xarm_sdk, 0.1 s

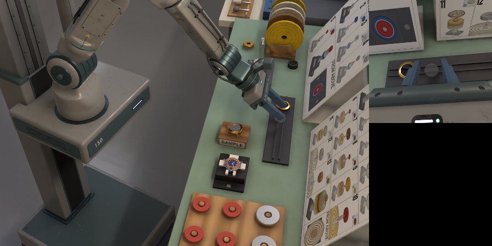R 613 229 931, 71 22 -67, 30 -95 0, 43. Camera 904 -754 1823, -39 62 -69, 86 51 -2
arm.set_servo_cartesian([612.9, 228.6, 930.8, 180.0, -48.1, 17.4])
arm.set_gripper_position(331)

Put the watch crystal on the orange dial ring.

arm.set_servo_cartesian([613.0, 228.5, 928.7, 180.0, -48.1, 17.3])
